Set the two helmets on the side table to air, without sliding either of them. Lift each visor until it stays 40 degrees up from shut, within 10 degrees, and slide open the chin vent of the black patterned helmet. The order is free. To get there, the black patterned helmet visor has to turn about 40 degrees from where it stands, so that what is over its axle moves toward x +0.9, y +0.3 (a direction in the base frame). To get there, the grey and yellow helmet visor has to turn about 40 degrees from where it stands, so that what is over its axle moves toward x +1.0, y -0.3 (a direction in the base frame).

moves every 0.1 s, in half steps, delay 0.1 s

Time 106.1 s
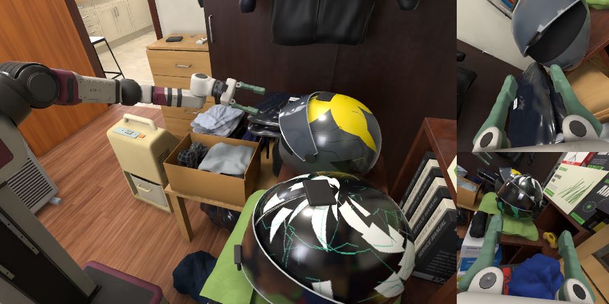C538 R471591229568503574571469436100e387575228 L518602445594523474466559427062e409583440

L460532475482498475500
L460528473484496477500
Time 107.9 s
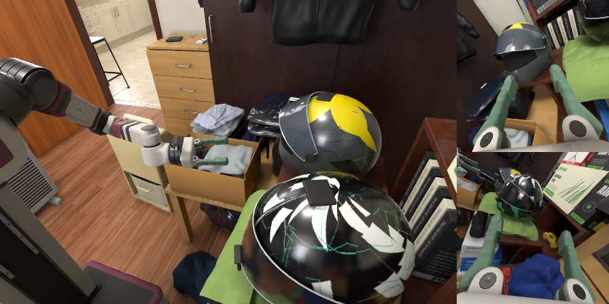C538 R471591229568503574571469436100e387575228 L489613394600502499499524403062e384604429

L487502394492494533500
L489502399492496533500
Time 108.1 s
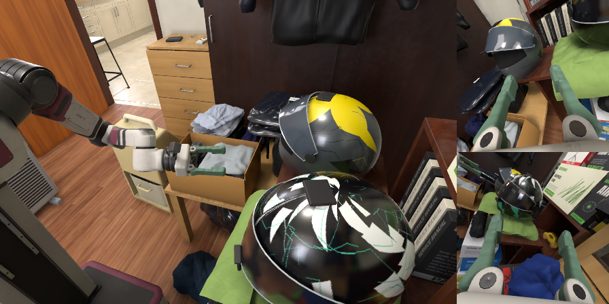C538 R471591229568503574571469436100e387575228 L488614383599513503500520402062e385610420

L488502401492496535500
L488502405490496537500
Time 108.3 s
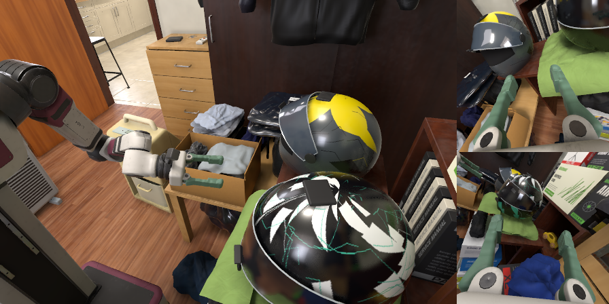C538 R471591229568503574570469436100e387575228 L486614371597525504500518402062e388616408

L491504409490498535500
L494506416488498534500
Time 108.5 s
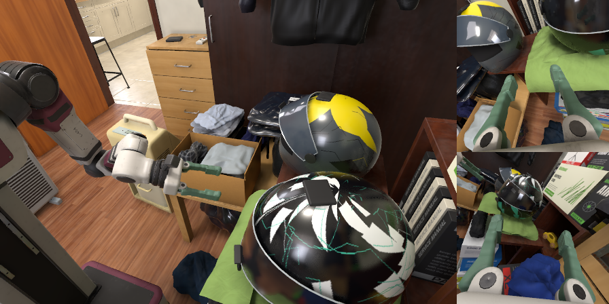C538 R471591229568503574570469436100e387575228 L485614361592538505500514401062e391619393

L498506418488498534500
L498506416488500534500
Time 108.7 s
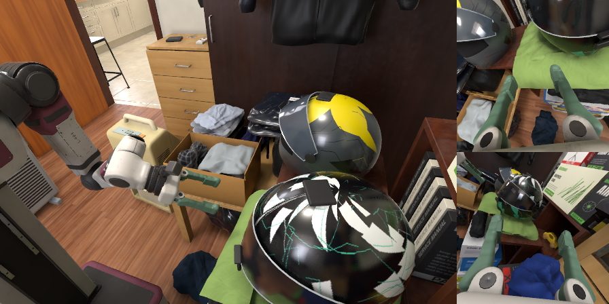C538 R471591229568503574570469436100e387575228 L484614351587550504499510400062e395620381

L500502415490500537500
L502498417492498535500
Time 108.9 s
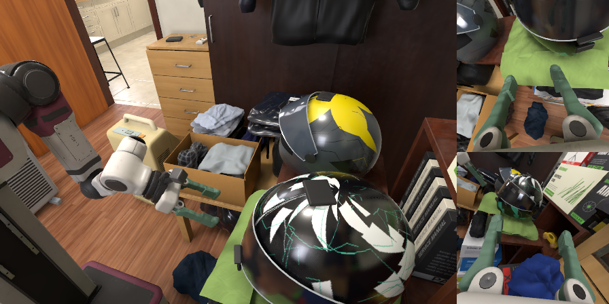C538 R471591229568503574570469436100e387575228 L484615342579561502498505400062e400618371

L502494427495498532500
L499492443496498526500
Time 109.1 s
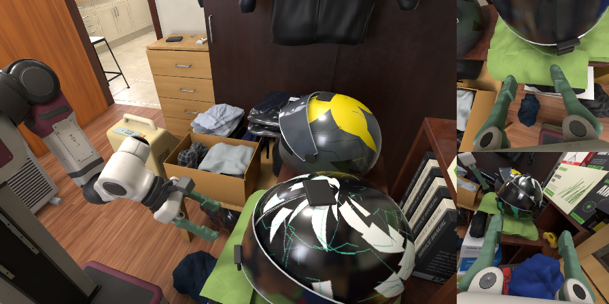C538 R471591229568503574570469436100e387575228 L484615333571571500499502400062e408614363

L499494469
hold
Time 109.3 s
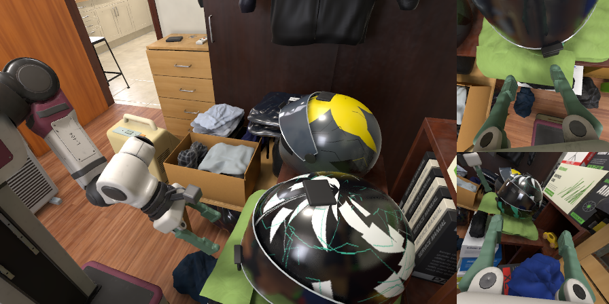C538 R471591229568503574570469436100e387575228 L484614326563578500499501400062e414610359

hold
hold
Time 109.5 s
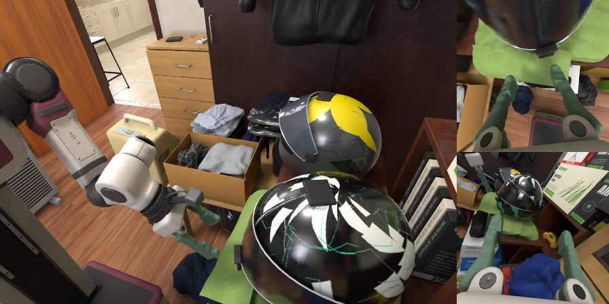C538 R471591229568503574571469436100e387575228 L484614325562579500500500400062e415609358

L500500500
hold
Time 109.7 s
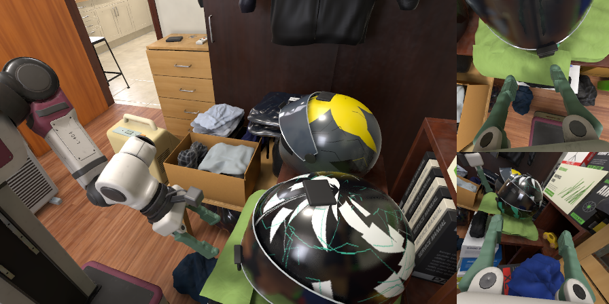C538 R471591229568503574571469436100e387575228 L484614325562578500500500400062e415609358

L513512484500500500490
L537534460501500496500
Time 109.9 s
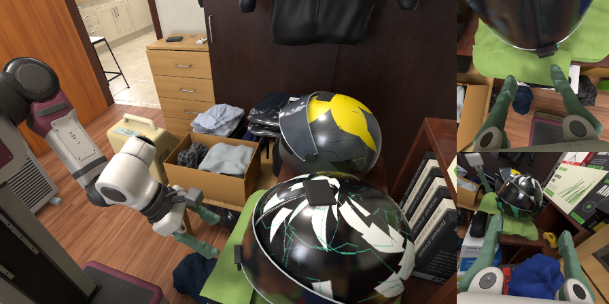C538 R471591229568503574571469436100e387575228 L484614324562578500500500400062e415609358

L551542452499498492500
L548536466499498492500
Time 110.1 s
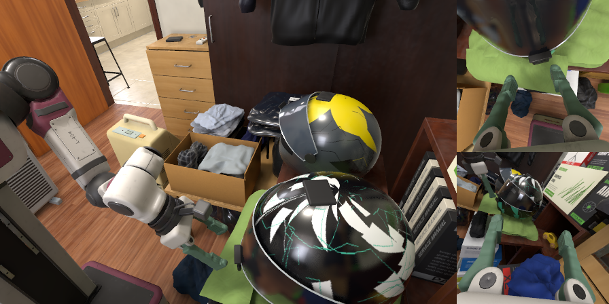C538 R471590229568503574570469436100e387575228 L489619319563577500500500400062e416608356

L538524482499500494500
L525514494499500494500
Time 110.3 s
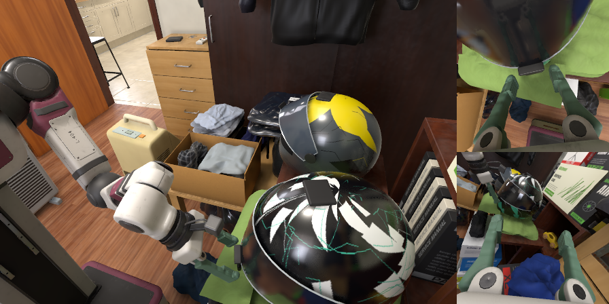C538 R471591229568503574570469436100e387575228 L494622316565576501501501400055e418606355

L516506499
hold
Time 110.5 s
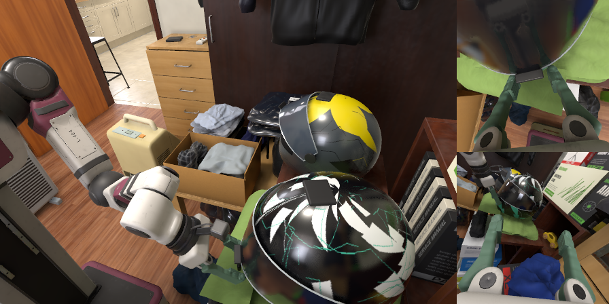C538 R471591229568503574571469436100e387575228 L497624316567574501501500400052e419606355

hold
hold
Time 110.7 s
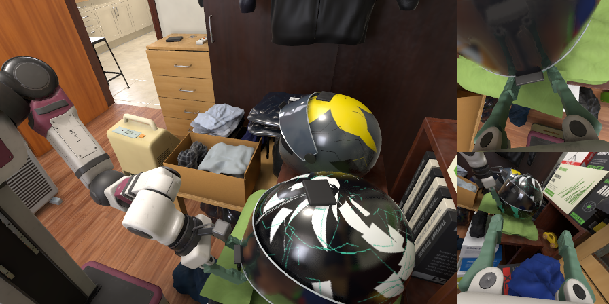C538 R471591229568503574571469436100e387575228 L497624316567574501501500400052e420605355

hold
L500500500500500500472
hold
L500500500
